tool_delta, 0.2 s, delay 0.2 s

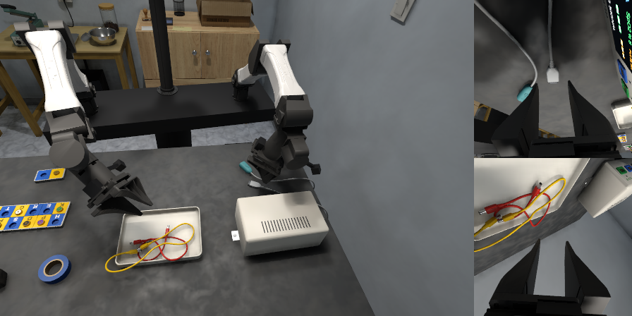R -184 542 352, 73 53 -42, 68 -62 39, 34. L 145 592 518, -35 93 9, -26 0 -97, 40. Camera 657, 6 71 70, 100 -8 0

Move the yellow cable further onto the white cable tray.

R459435503539505474497 L500500500
